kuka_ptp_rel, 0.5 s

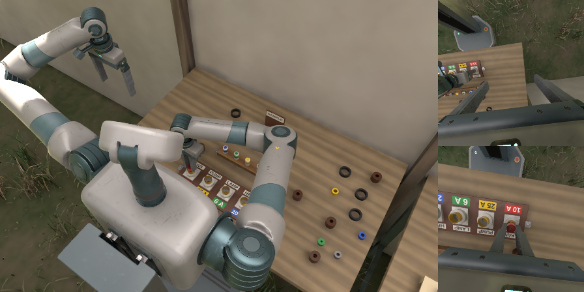R joints 74 -12 -100 96 73 -86 110, 382 211 72, 0 0 -100, 0 100 0, 24. L joints 160 86 -136 124 107 -108 39, 380 492 380, 0 0 -100, 0 100 0, 128. Torso joints 824. Base. Camera -150 -356 1292, 45 35 -82, 56 -83 -4

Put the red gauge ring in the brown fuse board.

R: PTP_REL {A1 -0.47, A2 -0.09, A3 -0.38, A4 -0.45, A5 -0.44, A6 0.31, A7 -0.21}
R: GRIP(0.1)
